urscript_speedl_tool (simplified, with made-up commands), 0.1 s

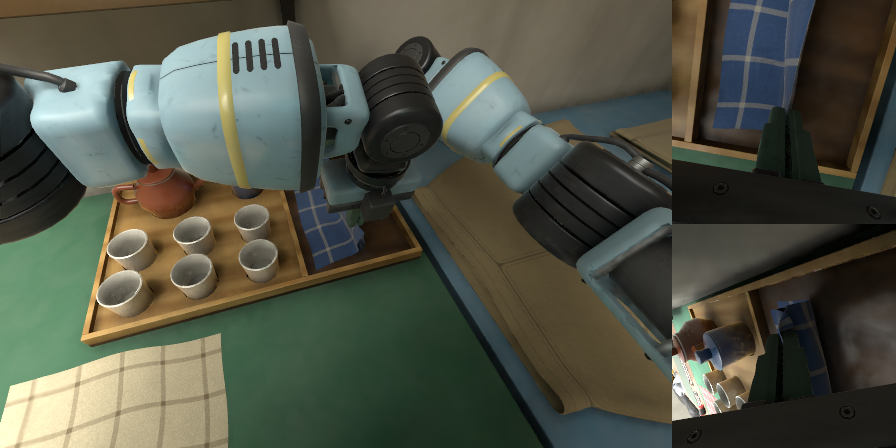R -20 349 495, -73 69 0, 67 71 20, 2. L 29 344 309, -11 96 25, 96 4 28, 2. Base. Head -5 49. Camera 1194, 0 76 65, 100 0 0

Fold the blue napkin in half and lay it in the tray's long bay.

right: speedl(in_tool([0.006, 0.071, -0.008, 0.00, 0.00, 0.00]), a=5)
right: rq_move(248)
left: speedl(in_tool([-0.006, 0.055, 0.041, 0.06, -0.12, 0.02]), a=5)
left: rq_move(248)
set_base([0.000, 0.000, 0.00])
set_head([0.00, 0.00])
